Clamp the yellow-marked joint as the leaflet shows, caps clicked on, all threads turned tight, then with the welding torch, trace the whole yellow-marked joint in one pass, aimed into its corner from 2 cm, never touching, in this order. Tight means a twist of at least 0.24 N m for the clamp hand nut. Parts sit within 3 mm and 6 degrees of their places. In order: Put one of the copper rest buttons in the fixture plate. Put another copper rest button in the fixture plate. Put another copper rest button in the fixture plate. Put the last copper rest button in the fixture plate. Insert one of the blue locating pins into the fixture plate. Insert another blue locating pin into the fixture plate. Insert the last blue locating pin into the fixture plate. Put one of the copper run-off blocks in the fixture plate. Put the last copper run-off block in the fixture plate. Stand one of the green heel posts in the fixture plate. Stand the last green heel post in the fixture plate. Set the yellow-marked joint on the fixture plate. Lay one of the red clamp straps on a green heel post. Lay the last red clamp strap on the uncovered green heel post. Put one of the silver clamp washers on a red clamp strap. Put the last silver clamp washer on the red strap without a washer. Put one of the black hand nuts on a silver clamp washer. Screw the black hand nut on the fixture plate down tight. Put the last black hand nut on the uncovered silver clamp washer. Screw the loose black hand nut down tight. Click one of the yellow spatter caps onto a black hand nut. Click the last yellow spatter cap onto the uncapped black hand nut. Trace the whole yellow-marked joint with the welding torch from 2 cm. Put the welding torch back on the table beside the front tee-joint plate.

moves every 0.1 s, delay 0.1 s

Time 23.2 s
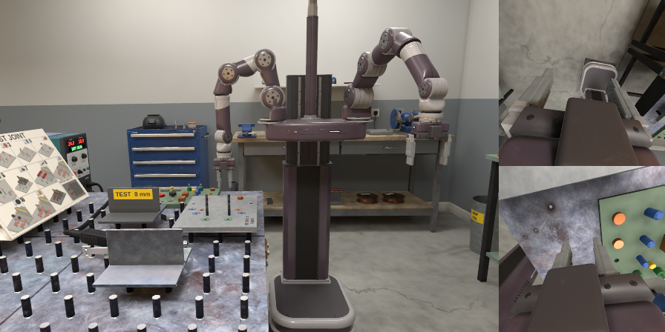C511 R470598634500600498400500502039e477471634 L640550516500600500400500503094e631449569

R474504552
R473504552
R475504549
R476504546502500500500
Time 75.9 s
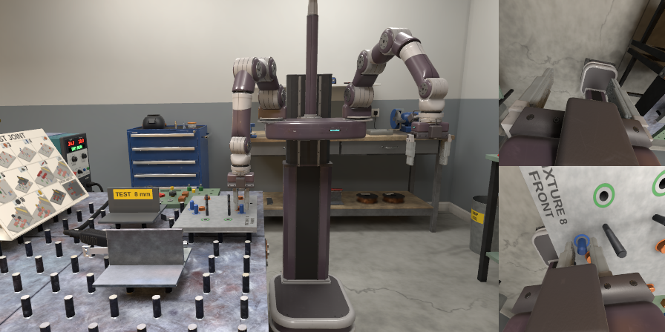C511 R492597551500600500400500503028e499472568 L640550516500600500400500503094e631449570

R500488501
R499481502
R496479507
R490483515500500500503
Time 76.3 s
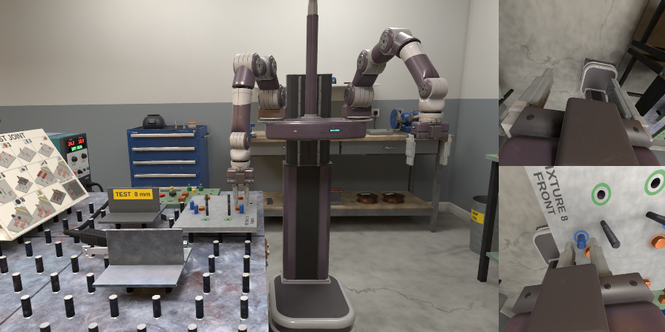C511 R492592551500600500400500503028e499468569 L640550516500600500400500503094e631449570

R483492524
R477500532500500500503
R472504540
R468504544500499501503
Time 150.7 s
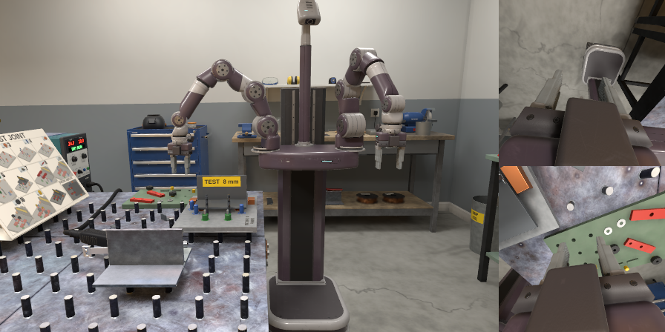C511 R423578616498600501401498514050e470469623 L628562559500600500400500507065e617460610

R463521538502473501500
R463521538503473502500
R463521538503472502500
R463522538503472501500
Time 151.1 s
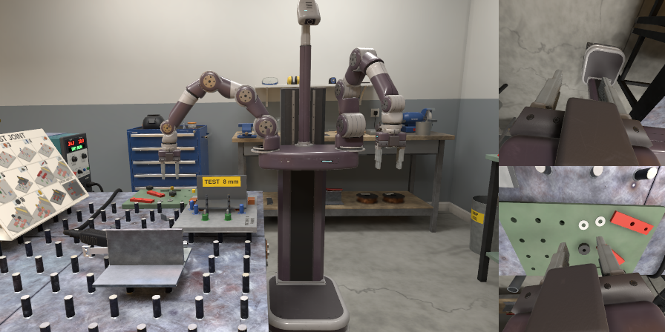C511 R408587631497600502403498475050e458480630 L628562559500600500400500507065e617460610

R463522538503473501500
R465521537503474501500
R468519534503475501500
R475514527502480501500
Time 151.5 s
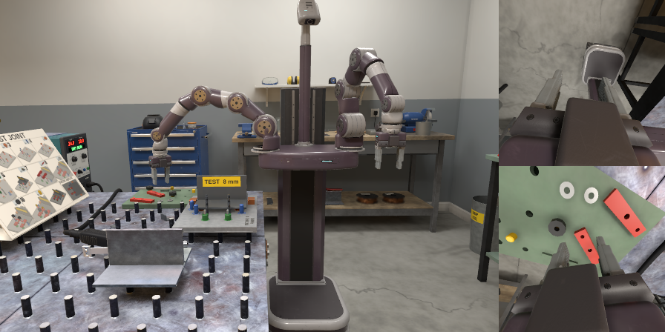C511 R392597647497600503420499440050e448495638 L628562559500600500400500507065e617460610

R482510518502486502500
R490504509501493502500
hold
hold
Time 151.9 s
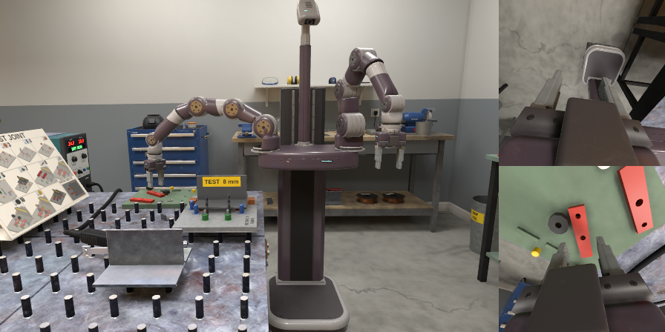C511 R384602655495600504435500424050e444505643 L628562559500600500400500507065e617460610

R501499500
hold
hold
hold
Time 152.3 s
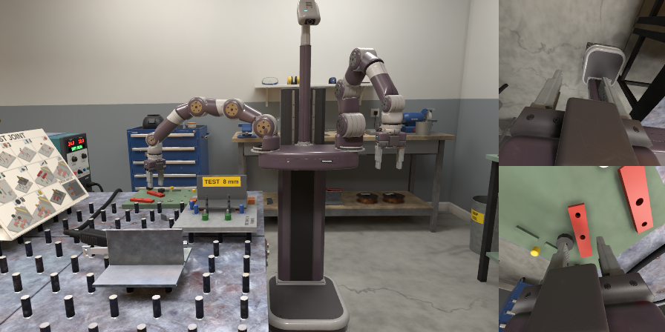C511 R384602655495600504435500424050e444505643 L628562559500600500400500507065e617460610

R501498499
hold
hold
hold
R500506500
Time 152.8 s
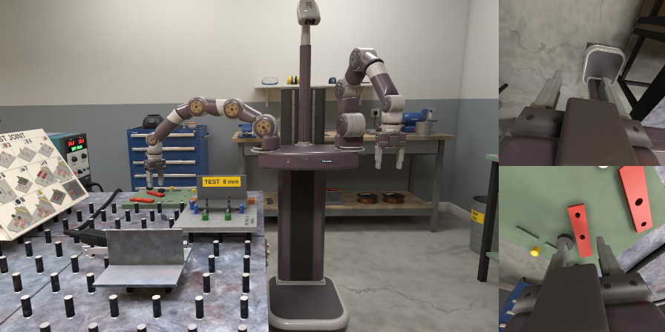C511 R384601655495600504435500424050e444505643 L628562559500600500400500507065e617460610

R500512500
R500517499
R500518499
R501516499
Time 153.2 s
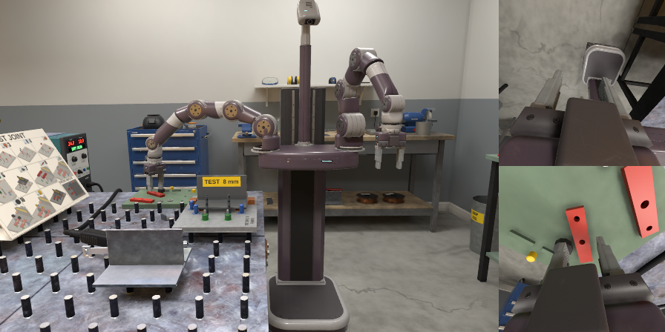C511 R384607655495600504435500424050e443508643 L628562559500600500400500507065e617460610

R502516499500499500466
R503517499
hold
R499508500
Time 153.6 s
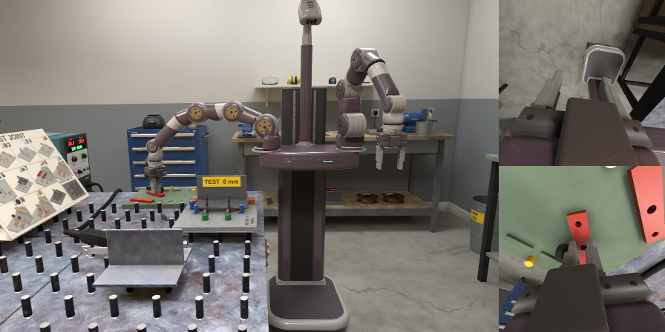C511 R384609655495600505436501424016e442512642 L629562559500600500400500507065e617460610

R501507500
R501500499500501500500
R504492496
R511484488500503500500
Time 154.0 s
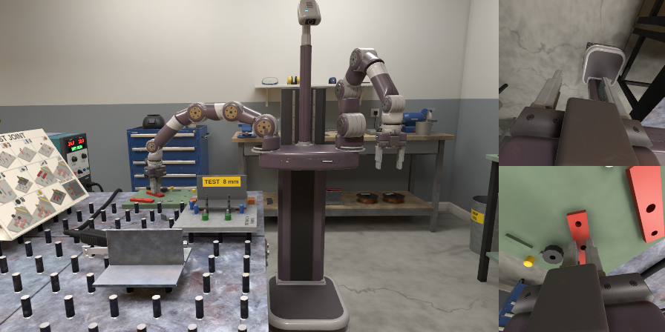C511 R384609654495600505435501424016e442511643 L628562559500600500400500507065e617460610

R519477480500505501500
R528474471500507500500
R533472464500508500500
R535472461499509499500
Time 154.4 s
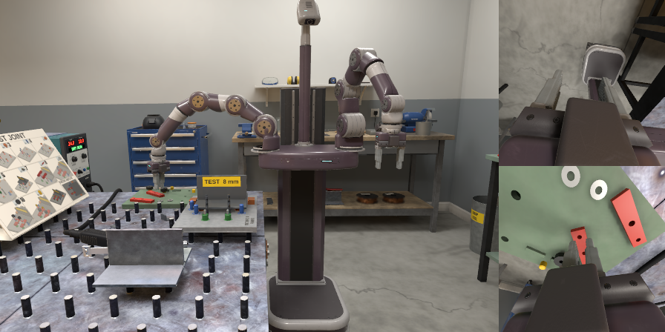C511 R393601645495600505429500429016e446499638 L628562559500600500400500507065e617460610

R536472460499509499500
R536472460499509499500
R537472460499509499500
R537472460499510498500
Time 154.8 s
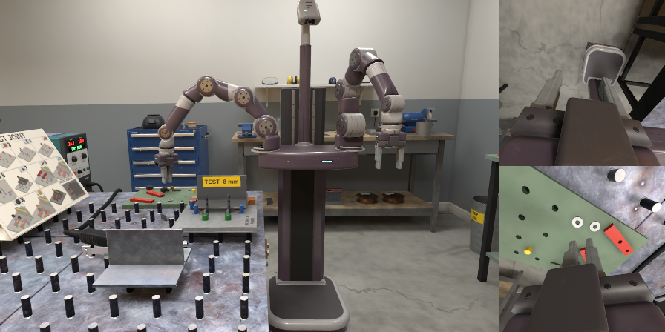C511 R407589629495600506421499439016e456483629 L628562559500600500400500507065e616460610

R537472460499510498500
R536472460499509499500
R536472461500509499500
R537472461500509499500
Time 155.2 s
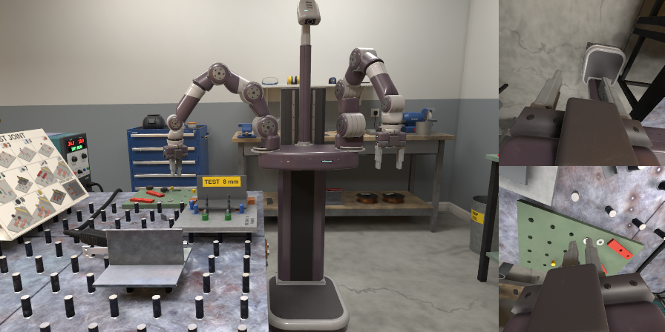C511 R421578612496600506414499450016e468471620 L628562559500600500400500507065e616460610

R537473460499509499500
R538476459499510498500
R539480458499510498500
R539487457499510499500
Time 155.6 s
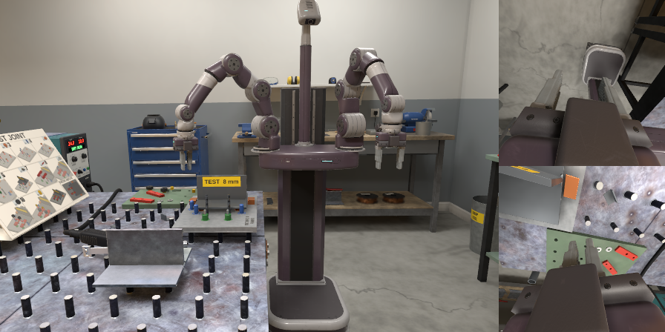C511 R436568596497600507407500462016e481463614 L628562559500600500400500507065e616460610

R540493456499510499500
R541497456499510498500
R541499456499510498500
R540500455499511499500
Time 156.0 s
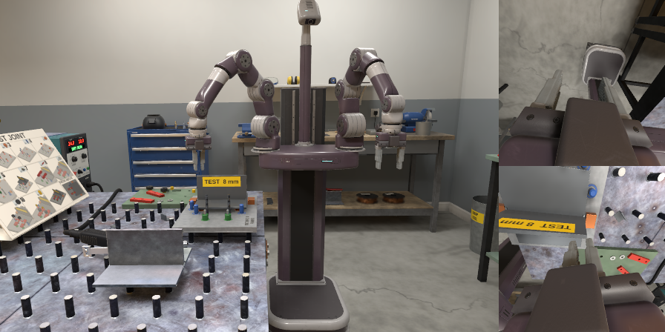C511 R452566578498600507403500475016e490460608 L628562559500600500400500507065e616460610

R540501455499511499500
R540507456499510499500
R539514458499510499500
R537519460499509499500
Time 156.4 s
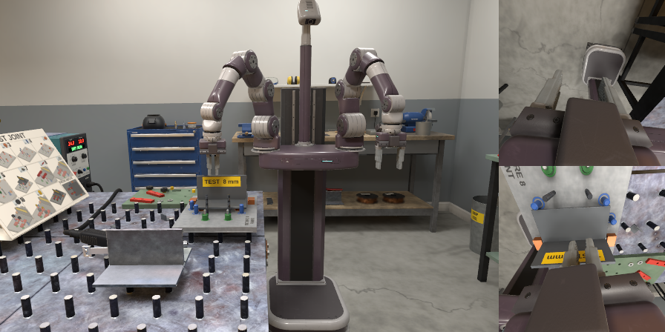C511 R468568560499600508401499490016e496462599 L628562559500600500400500507065e616460610

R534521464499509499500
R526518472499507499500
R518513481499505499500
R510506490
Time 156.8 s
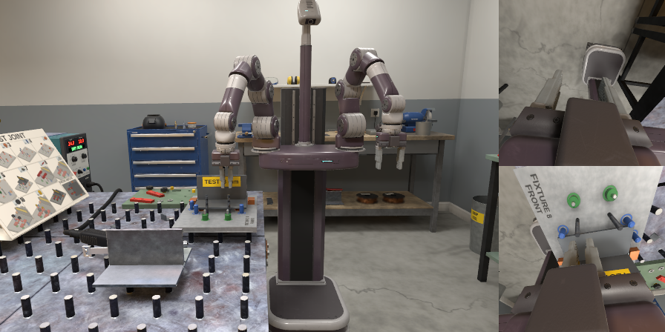C511 R480576546500600508400500501016e499468587 L628562559500600500400500507065e616460610

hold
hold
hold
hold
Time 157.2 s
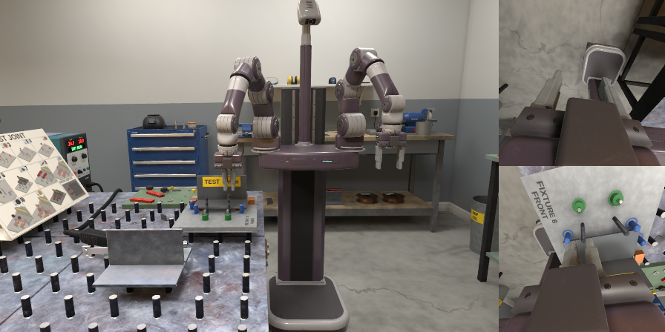C511 R482577545500600507400500502016e500470585 L628562559500600500400500507065e616460610

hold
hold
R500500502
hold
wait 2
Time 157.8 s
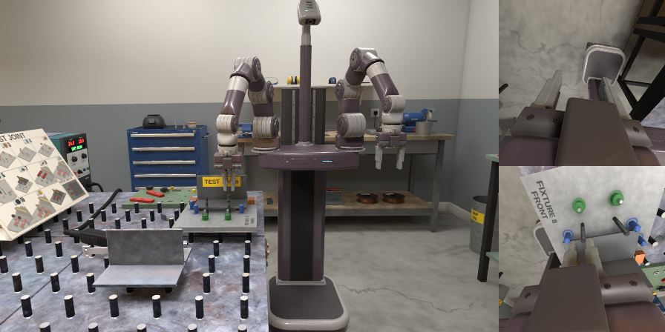C511 R482577545500600507400500502016e500470585 L628562559500600500400500507065e617460610

R494496508499498500504
R486492517499496500513
R475487528500494500500
R468485536500492500510
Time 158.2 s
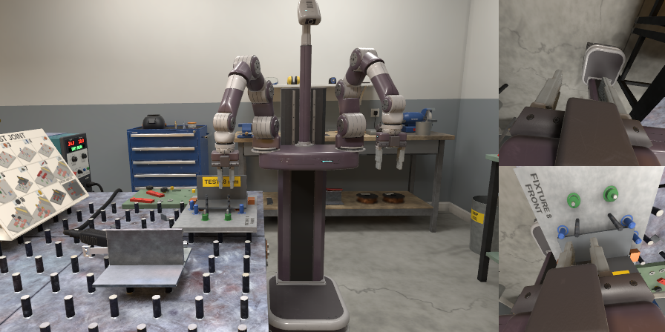C511 R478575549500600507400500499029e499468588 L628562559500600501400500507065e616460610

R464483541500491500500
R463483543500490501504
R462485543501490501500
R461489544501490501500
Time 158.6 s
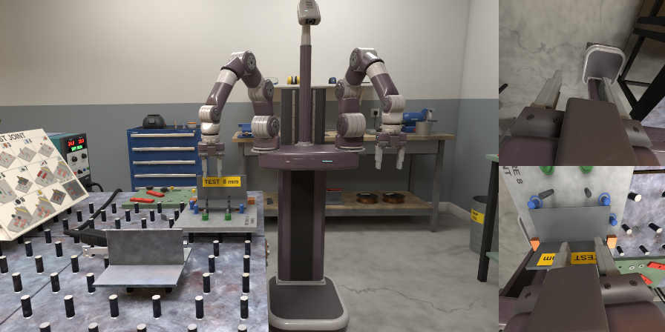C511 R463569566500600505401501485043e494463599 L628562559500600501400500507065e617460610

R461495545501490501500
R461501545501490501500
R461507544501490501500
R461513544501490501500
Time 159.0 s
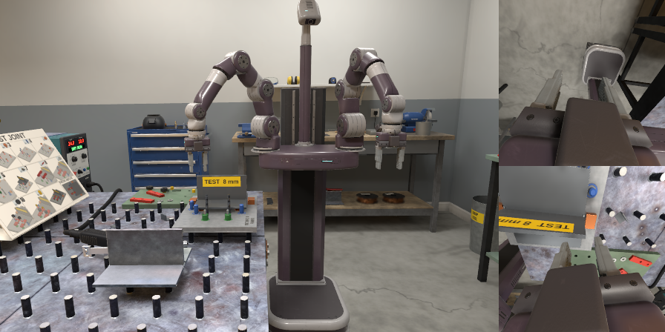C511 R447568583499600505404501471043e489461608 L628562559500600500400500507065e617460610

R463517543501490501500
R463519542501491502500
R463519542501491502500
R462519543501490502500
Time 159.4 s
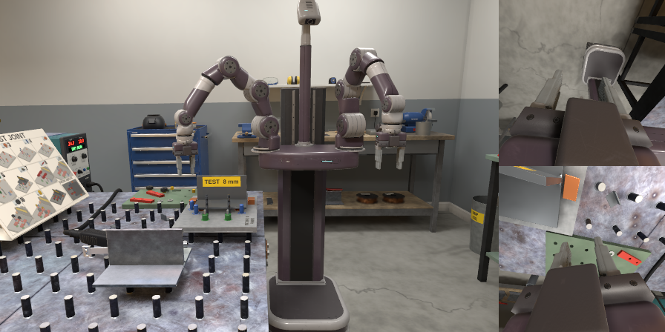C511 R432575601499600505409501459043e478466614 L628562559500600500400500507065e617460610

R463519543501490501500
R463520542501490501500
R463520542501490502500
R463519542501491502500
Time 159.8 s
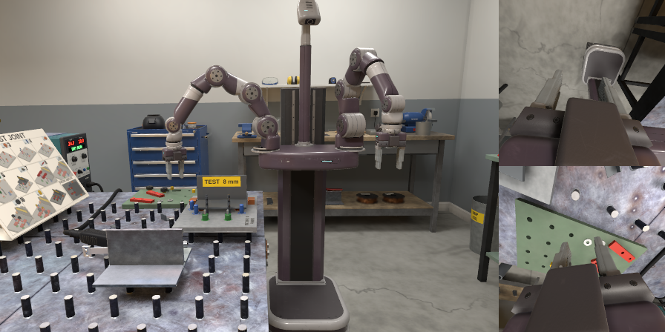C511 R417584618498600504416501446043e466473621 L628562559500600500400500507065e617460610

R463519542501491502500
R463519542501490501500
R464520543501490501500
R463519542501491502500
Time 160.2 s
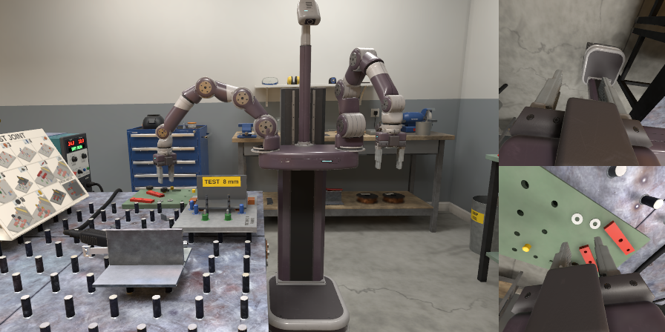C511 R401592635497600504424501435043e454485630 L628562559500600500400500507065e617460610

R465519540501491502500
R467517537501491501500
R474514530501493501500
R482509521501495502500
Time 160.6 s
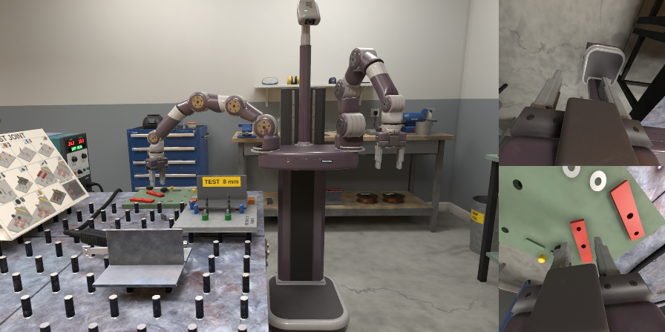C511 R387600651497600504433501426043e446500640 L628562559500600500400500507065e617460610

R491504511
hold
hold
hold
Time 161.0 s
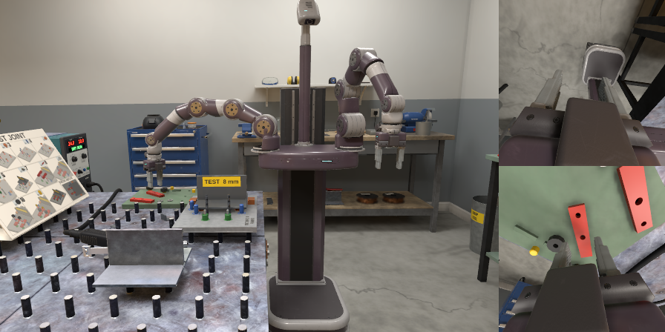C511 R384601655495600504435500424043e444506643 L628562559500600500400500507065e617460610

hold
hold
hold
R501499499
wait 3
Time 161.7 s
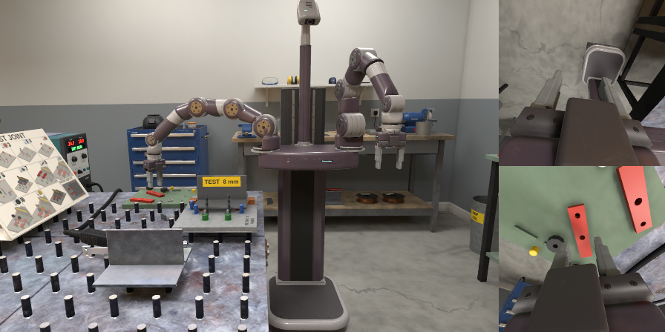C511 R384602655495600504435500424043e444505642 L628562559500600500400500507065e617460610

R500505500
R500512500
R500517500
R500518500
R500516500
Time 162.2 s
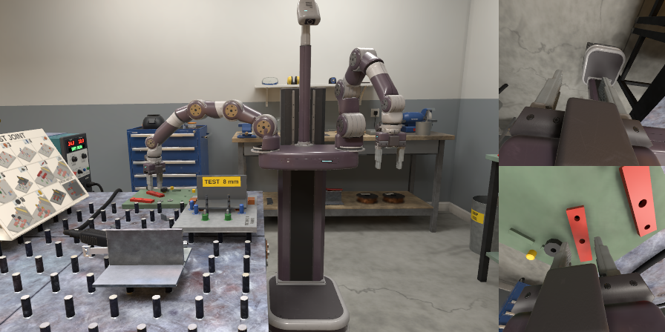C511 R383606655495600504435500424043e443509643 L628562559500600500400500507065e617460610

R501512500
R501506500
R501501500
hold
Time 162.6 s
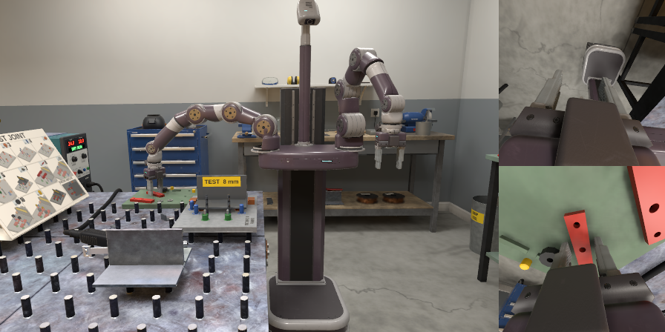C511 R383612655495600504435500424043e442513643 L628562559500600500400500507065e617460610

R501499499500500500473
hold
hold
hold
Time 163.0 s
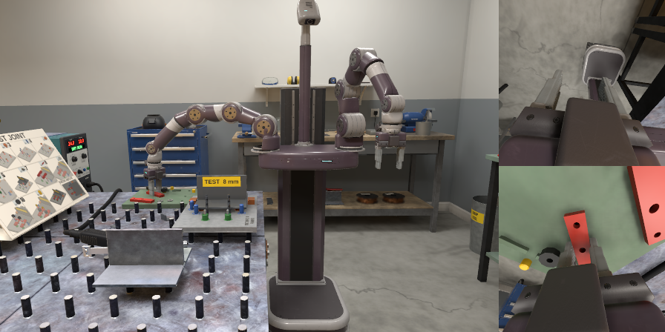C511 R383612655495600504435500424028e442514643 L628562559500600500400500507065e617460610

R501498500
R502491499
R504483496500501500500
R510477488500503500500
R519476480500505500500
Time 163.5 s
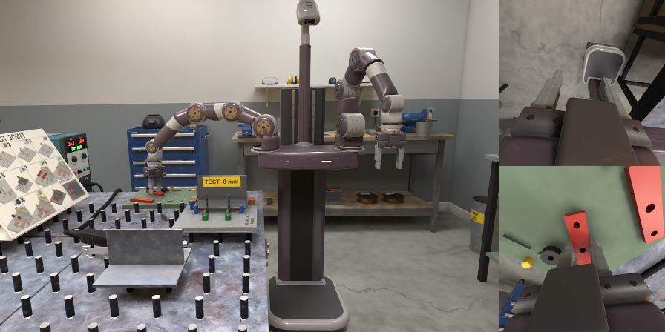C511 R384609654495600504435500424028e443510642 L628562559500600500400500507065e617460610

R527474471500507500500
R533472464500508500500
R536471461500509499500
R536471460499509499500
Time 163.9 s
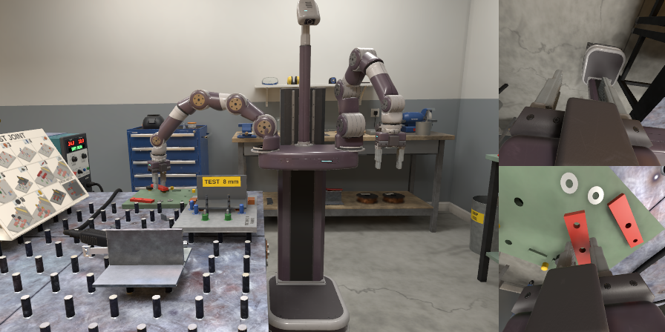C511 R394599643494600505428500430028e448495636 L628562559500600500400500507065e617460610

R536471460499509499500
R536471460499509499500
R537472460499509499500
R537472460499509498500
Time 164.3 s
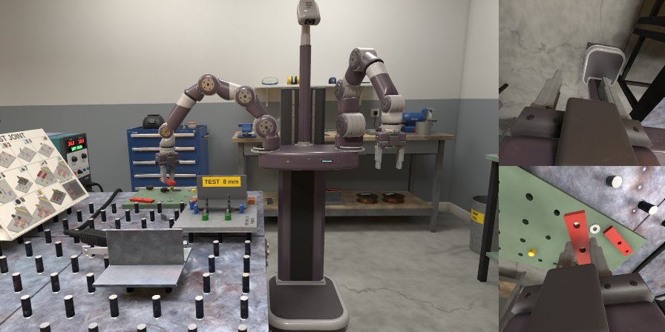C511 R408588627495600506420499440028e459480626 L628562559500600500400500507065e617460610

R537472460499509498500
R536471461499509499500
R536471461500510499500
R537472460500510499500
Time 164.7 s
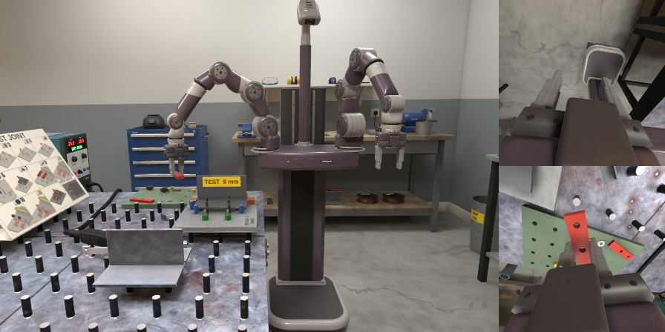C511 R423577610496600506413500451028e471469619 L628562559500600500400500507065e616460610

R538475459499509499500
R539479458499509499500
R540486457499510499500
R540493456499510499500
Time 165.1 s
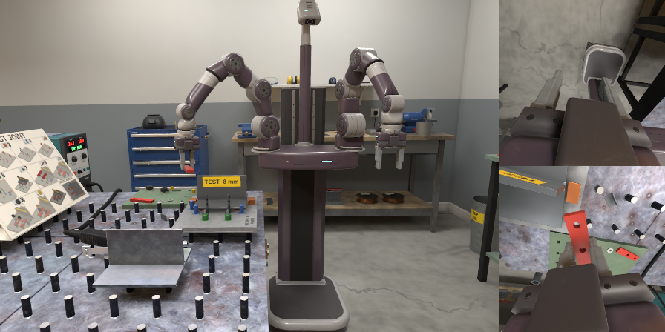C511 R438567594497600507407500464028e484462613 L628562559500600500400500507065e616460610

R541497456499510499500
R540498456499511499500
R541499455499511499500
R541501455499510499500
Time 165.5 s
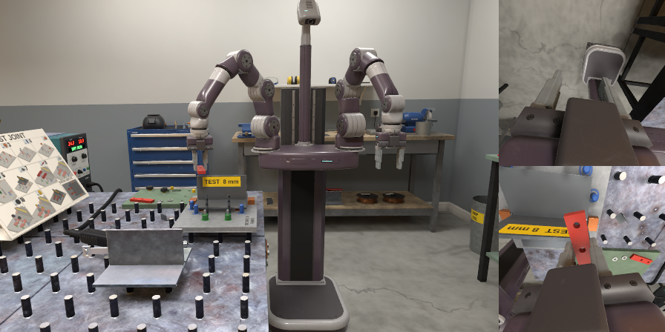C511 R454566576498600507402500478028e492461606 L628562559500600500400500507065e616460610

R540506456499510499500
R539512458499510499500
R537518460499509499500
R533521464499508499500
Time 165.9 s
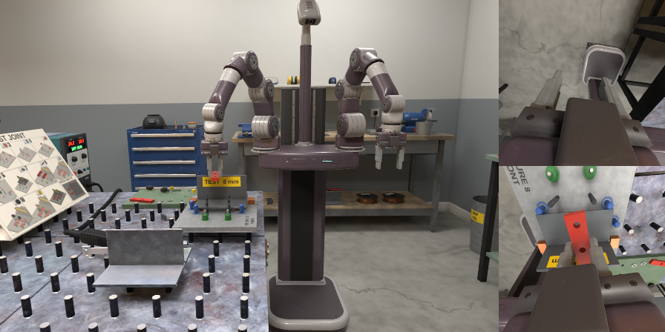C511 R470569558499600507400500492028e497463596 L628562559500600500400500507065e616460610

R526518472499507499500
R518512481499505500500
R510505490
hold
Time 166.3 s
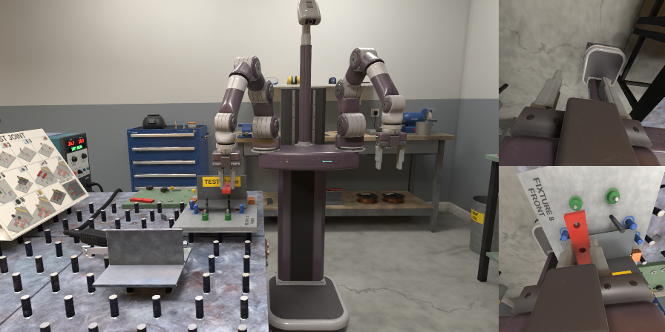C511 R481576545500600507400500502028e499469586 L628562559500600501400500507065e616460610

hold
hold
hold
hold
hold
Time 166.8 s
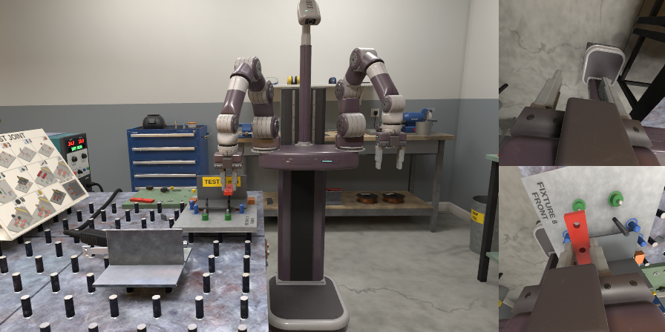C511 R482577544500600507400500502028e500470585 L628562559500600501400500507065e616460610

R500498502
hold
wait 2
R499501501502500500500
R498503501
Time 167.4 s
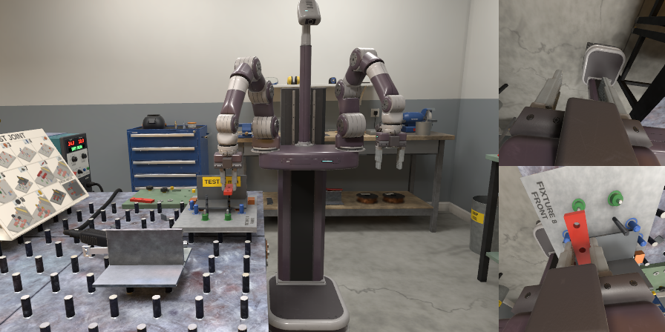C511 R481577545500600507400500502028e500470586 L628562559500600500400500507065e616460610

R498504501
R500504501500500500500
R500504502
R501506501
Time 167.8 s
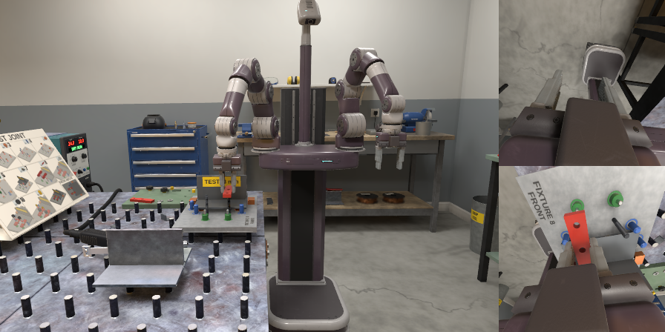C511 R481579545500600509400500502028e499471584 L628562559500600501400500507065e616460610

R500509501
R500512501
R500514501
R501514501500500500500
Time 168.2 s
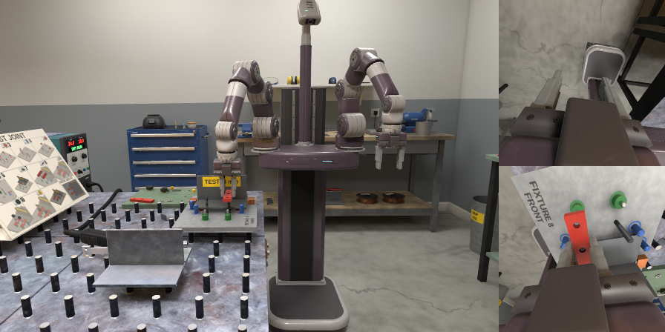C511 R481584545500600509400500502028e498474582 L628562559500600500400500507065e616460610

R501514501
R501513501
R500511501
R500507501
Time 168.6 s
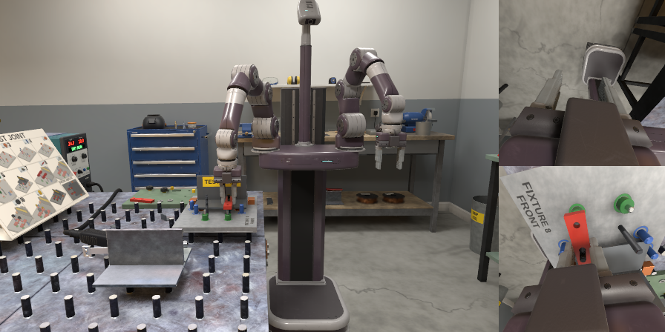C511 R481590545500600509400500502028e497478579 L628562559500600500400500507065e616460610

R500503501
hold
hold
hold
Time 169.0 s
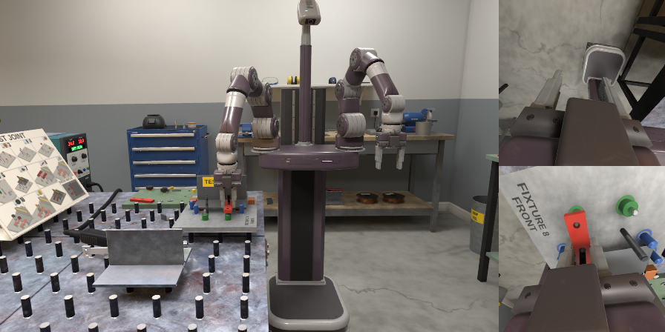C511 R481593545500600509400500502028e496479578 L628562559500600500400500507065e616460610

hold
R501499501
R501501501
R501502501
R500502501
R500502501
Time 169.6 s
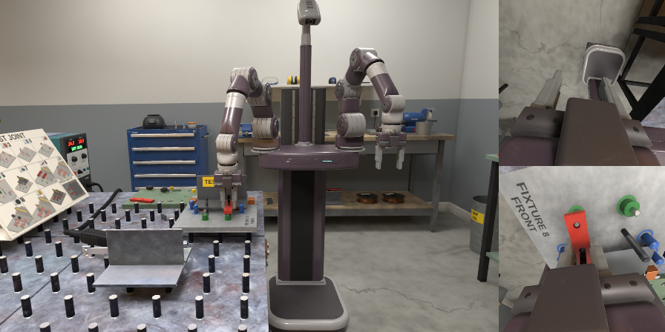C511 R481594545500600509400500502028e496480577 L628562559500600500400500507065e616460610

R500502501
hold
hold
hold
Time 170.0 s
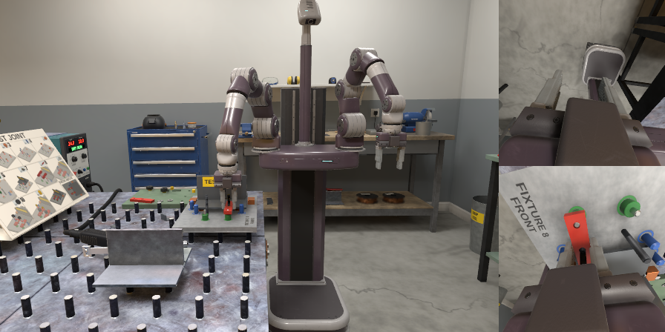C511 R481594545500600509400500502028e496480577 L628562559500600500400500507065e617460610

R500500501
R500499501
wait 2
R500501501
R500502501
